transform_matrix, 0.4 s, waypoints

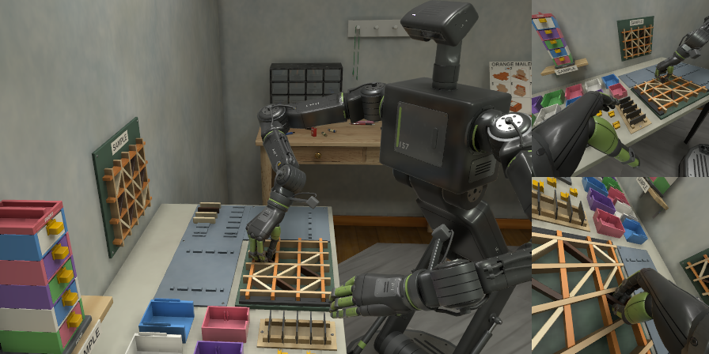R 499 -137 27, -1 -2 -100, 99 14 -1, 3, tips 15 37 124, 24 55 125, 6 55 125, -10 37 62, -21 41 52. L 533 272 146, -26 -46 -85, -70 70 -16, 96, tips 15 12 123, 21 -106 124, 4 -106 125, -13 -107 122, -28 -104 102. Base. Camera 1103 815 731, -50 -78 -38, -84 54 -2
right matrix: -0.142 0.990 -0.008 0.499 0.990 0.142 -0.022 -0.137 -0.020 -0.011 -1.000 0.027; gripper: 0.003; thumb: 0.015 0.037 0.124; index: 0.024 0.055 0.125; middle: 0.006 0.055 0.125; ring: -0.010 0.037 0.062; little: -0.021 0.041 0.052
left matrix: -0.664 -0.700 -0.264 0.533 -0.549 0.695 -0.463 0.272 0.508 -0.163 -0.846 0.146; gripper: 0.096; thumb: 0.015 0.012 0.123; index: 0.021 -0.106 0.124; middle: 0.004 -0.106 0.125; ring: -0.013 -0.107 0.122; little: -0.028 -0.104 0.102
base: 0.000 0.000 0.000

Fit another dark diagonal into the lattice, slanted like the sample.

right matrix: -0.142 0.990 -0.010 0.499 0.990 0.142 -0.024 -0.137 -0.023 -0.013 -1.000 0.031; gripper: 0.012; thumb: 0.015 0.032 0.124; index: 0.024 0.060 0.125; middle: 0.006 0.060 0.126
left matrix: -0.664 -0.700 -0.264 0.534 -0.550 0.696 -0.463 0.272 0.507 -0.162 -0.846 0.146
